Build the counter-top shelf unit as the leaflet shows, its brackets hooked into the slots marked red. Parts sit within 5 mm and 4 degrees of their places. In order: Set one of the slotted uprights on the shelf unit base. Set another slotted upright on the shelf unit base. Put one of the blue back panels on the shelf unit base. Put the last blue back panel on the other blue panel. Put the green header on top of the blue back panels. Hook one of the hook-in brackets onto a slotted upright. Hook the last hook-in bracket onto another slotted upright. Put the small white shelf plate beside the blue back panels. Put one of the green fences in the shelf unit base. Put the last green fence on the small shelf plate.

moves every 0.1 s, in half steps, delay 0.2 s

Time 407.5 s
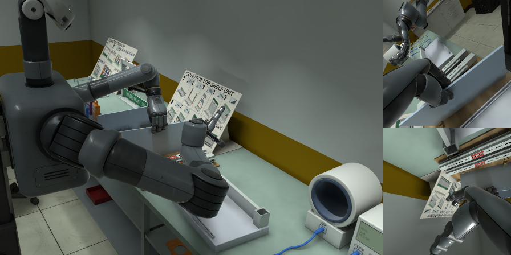C524 R530636561572487568460572557096t517487622i529606623m506607625r482607621e508617427 L468657598501600499458501591000t517463623i524447624m506447624r487448621e379628593

R531526491491572574500
R523506485488564567500e498496562
R517486482486554559500e497492556
R502476480482544554500e497486556
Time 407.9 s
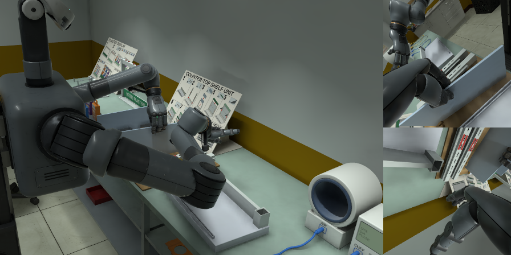C524 R537642558591529529459555572096t517487622i529606623m506607625r482607621e508618440 L468657598501600499458501591000t517463623i524447624m506447624r487448621e379628593

R483472481480532553500e497482552
R465472481478524552500e496482546
R453470481477516551500e495482544
R442470484478508550500e493484543
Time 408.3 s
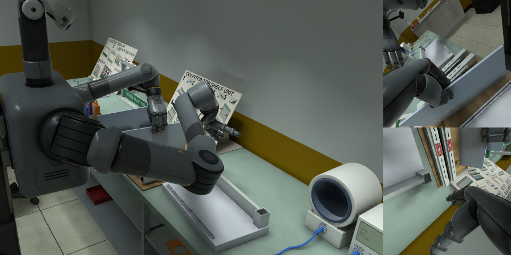C524 R532638552572569497456549575096t517487622i529606623m506607625r482607621e507614450 L468657598501600499458501591000t517463623i524447624m506447624r487448621e379628593

R437472493484504551500e488494544
R437486512495506555500e480512542
R446506528506510557500e473530538
R456518535511512553500e472536532 Lt505468484r500507497
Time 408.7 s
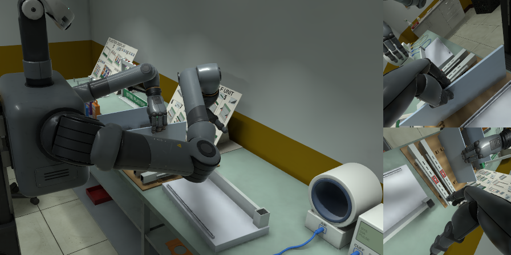C524 R517635552539592488442534574096t517487622i529606623m506607625r482607621e505614459 L468657598501600499458501591000t517463623i524447624m506447624r487448621e379628593

R463520531510512546500e473536526
R468516527510512538500e476530521
R473512521507510532500e479524516
R481508517504508525500e483516513
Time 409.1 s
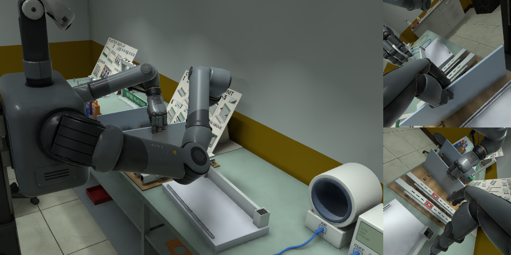C524 R509639559509599493441511580096t517487622i529606623m506607625r482607621e499621465 L468657598501600499458501591000t517463623i524447624m506447624r487448621e379628593

R487508511503504518500e488514509
R492504505504502509500
hold
R498498499
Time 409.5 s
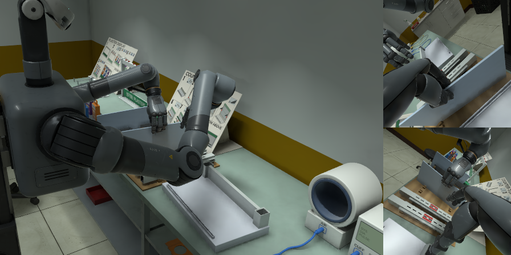C524 R505641561494600495443501582096t517487622i529606623m506607625r482607621e496624467 L468657598501600499458501591000t517463623i524447624m506447624r487448621e379628593

hold
hold
R499502502 L500490500
R498506503t500502501i500498501m500497500r500497500e504494498 L500480500
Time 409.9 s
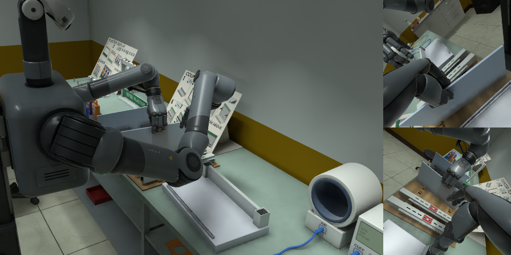C524 R505641561494600496444500583096t517487622i529606623m506607625r482607621e496624467 L468657598501600499458501591000t517463623i524447624m506447624r487448621e380628593

R494508506t500508502i499492501m500492500r501492500e503494499 L498468499
R492512509t500511501i499489501m500488500r501488500e498500503 L497454501
R490516513t500511501i499488500m500488500r501488500e499498506 L490436508
R489516514t500512500i499489500m500488500r501488500e502494504 L483422518e491456520
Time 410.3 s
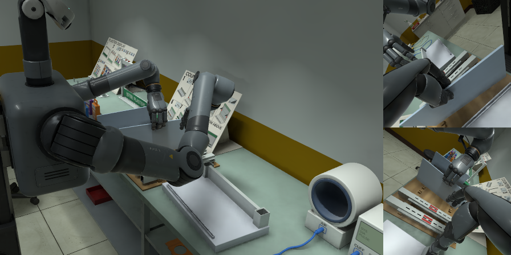C524 R504643563494600495444500583088t517494624i528598625m506599625r483599621e496624467 L467650598501600499458501591000t517463623i524447625m506448624r487449621e380626594

R489516514t500512500i499488500m500488500r501488500e502494504 L469412528500498500500e477434523
R489516514500500500500t500512500i499488500m500488500r501488500e501494505 L460408537e470422524
R487516513t500512500i499488500m500488500r501488500e501494505 L455408541500500500500e468414518
R487518513t500511500i499488500m500488500r501488500e500494504 L452412541e471418513
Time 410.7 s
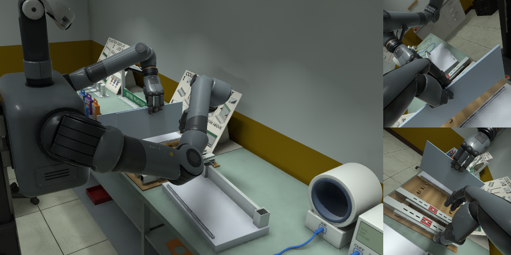C524 R502647566494600495443501582058t517509624i527583625m506584625r484584621e496622468 L461632604501600500457501590000t517463623i524447625m506448624r487450621e376613599

R489518514t500509500i499489500m500488500r501489500e500492504 L457422537e474426508
R489518514t500509500i500495500m500495500r500495500e499494506 L465436532e485444503
R490518513t500502500i500496500m500496500r500496500e498498508 L474454524e493466500
R490518513t500503500m500498500 L484470516e493474500
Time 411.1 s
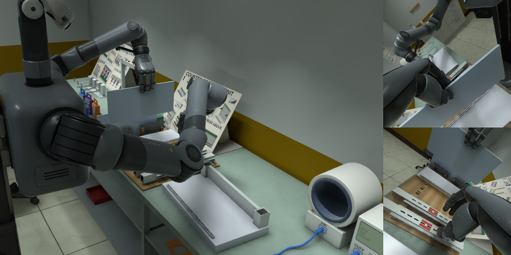C524 R499651570494600495443501582033t517521624i526570625m506571625r485571621e496621470 L452615613501600500458501591000t517463623i524447625m506448624r487450621e370597601

R489518514t500502499i500497499 L491484507e496480500
R489518514500498500500t500511498i499493499m500496499 Le497494501
R489518514t500502500i500499500m500499500
R490520513t500507498i500497499m500498499 L500498500
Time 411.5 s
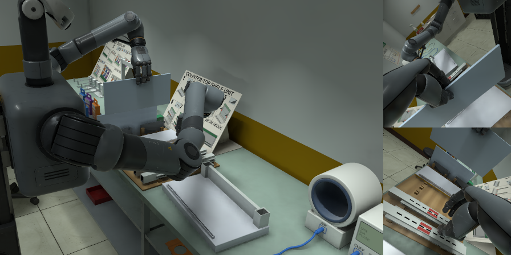C524 R497655573494600495443501582022t517528623i525565624m506567624r485569621e495621472 L450611615501600499458501591000t517463623i524447625m506448624r487450621e369593601

R489520514t500496501i500504501m500502501
R489522514
R489522514 Lt504468484i498521489m500506497r500506497
R489522514
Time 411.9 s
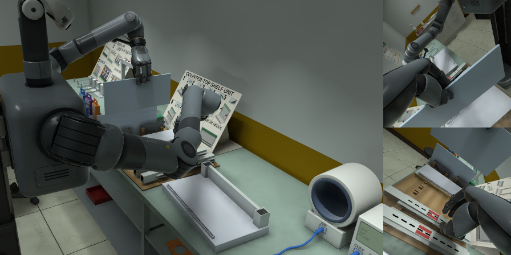C524 R495660576494600495443501582025t517527623i525567625m506568625r485569621e492622475 L450611615501600500458501591000t517463623i524447625m506448624r487450621e370594601

R489524514
R487524513
R489522510
R491520511
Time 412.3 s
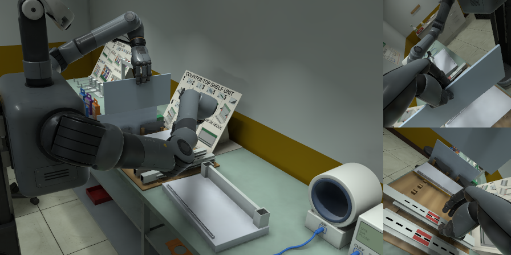C524 R493665580494600495443501582027t517525624i525568625m506569625r485569621e489622478 L450611615501600500458501591000t517463623i524447625m506448624r487450621e370594601

R493516508
R495508504
hold
R500500500
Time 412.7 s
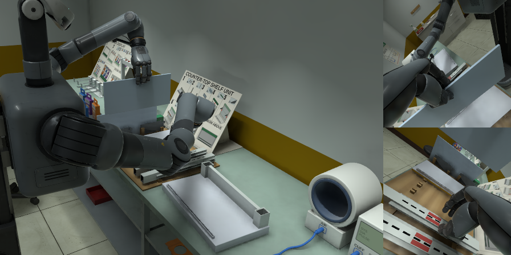C524 R491669581494600495443501582027t517525624i525568625m506569625r485569621e488623480 L450611615501600500458501591000t517463623i524447625m506448624r487450621e370594601

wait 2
R497506498502498501500
R493514496
R490522497
R489530496500498500500
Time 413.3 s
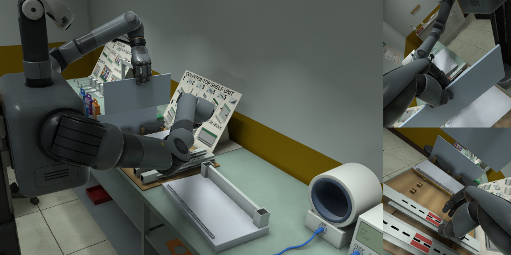C524 R491670581494600495442500581027t517525624i525568625m506569625r485569621e487624479 L450611615501600499458501591000t517463623i524447625m506448624r487450621e370594601

R491534495
R495532497t500503500i500497500m500497500r500497500
R498520499t500506499i500495499m500497499
R497506501502500501500t500503500i500498500
